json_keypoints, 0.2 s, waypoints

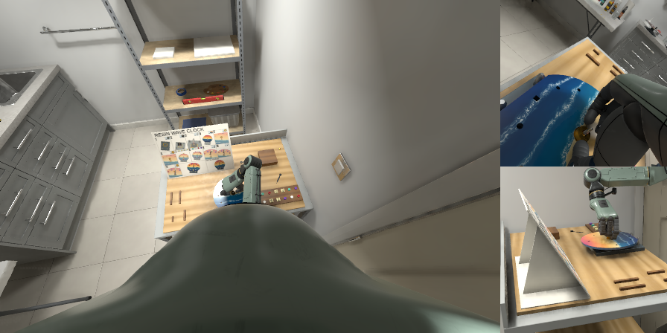R 494 81 56, 1 0 -100, -25 97 0, 16, tips 22 32 128, 23 81 131, 8 52 89, -13 48 80. Base. Camera 99 -3 968, 53 -2 -85, -4 -100 0
{"arm": {"points": [492.1, 80.5, 176.2, 498.0, 63.1, 56.3, 489.1, 97.9, 56.2], "thumb": [22.2, 31.6, 128.3], "index": [23.0, 80.8, 130.6], "middle": [8.3, 52.4, 89.1], "ring": [-13.3, 48.2, 79.6]}, "base": [0.0, 0.0, 0.000]}

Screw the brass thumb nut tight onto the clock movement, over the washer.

{"arm": {"points": [492.0, 82.1, 176.1, 502.8, 67.0, 56.2, 482.2, 95.9, 56.0], "thumb": [22.1, 31.6, 128.3], "index": [23.1, 81.4, 130.4], "middle": [8.3, 52.3, 88.6], "ring": [-13.3, 48.2, 79.7]}}
